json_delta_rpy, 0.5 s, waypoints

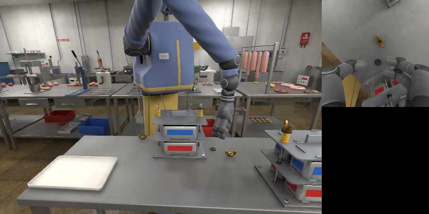R 629 106 90, 1 -3 -100, 56 -83 3, 38, tips 0 -31 158, 15 29 160, -15 29 160. Base. Camera 1241 -381 485, -92 25 -31, 27 96 -2

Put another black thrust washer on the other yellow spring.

{"arm": {"position": {"x": -23.0, "y": -33.3, "z": -65.8}, "rotation": {"roll": 0.0, "pitch": -0.1, "yaw": 35.2}, "thumb": {"thumb_x": 0.0, "thumb_y": 0.1, "thumb_z": 0.0}, "index": {"index_x": 0.0, "index_y": 0.1, "index_z": -0.1}, "middle": {"middle_x": 0.0, "middle_y": 0.1, "middle_z": -0.1}}}
